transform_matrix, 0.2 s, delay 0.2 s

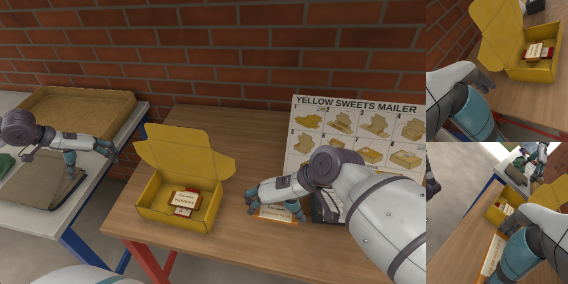R 524 -326 142, 10 1 -100, -3 100 1, 116, tips 22 -11 152, 30 126 155, 6 125 154. L 538 288 163, 0 0 -100, -70 71 0, 119, tips 22 16 151, 30 -131 153, 6 -132 154. Base. Camera 103 -375 835, 65 31 -69, 31 -94 -12
right matrix: -0.995 -0.032 0.099 0.524 -0.031 0.999 0.012 -0.326 -0.099 0.009 -0.995 0.142; gripper: 0.116; thumb: 0.022 -0.011 0.152; index: 0.030 0.126 0.155; middle: 0.006 0.125 0.154
left matrix: -0.710 -0.705 -0.001 0.538 -0.705 0.710 0.004 0.288 -0.002 0.003 -1.000 0.163; gripper: 0.119; thumb: 0.022 0.016 0.151; index: 0.030 -0.131 0.153; middle: 0.006 -0.132 0.154
base: 0.000 0.000 0.000

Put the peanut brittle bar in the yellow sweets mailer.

right matrix: -0.995 -0.011 0.104 0.531 -0.009 1.000 0.017 -0.226 -0.104 0.016 -0.994 0.145; gripper: 0.101; thumb: 0.021 0.014 0.157; index: 0.029 0.113 0.158; middle: 0.006 0.114 0.155
left matrix: -0.710 -0.705 0.000 0.537 -0.705 0.710 0.003 0.288 -0.002 0.003 -1.000 0.163; thumb: 0.022 0.017 0.151; index: 0.029 -0.131 0.153; middle: 0.006 -0.133 0.154
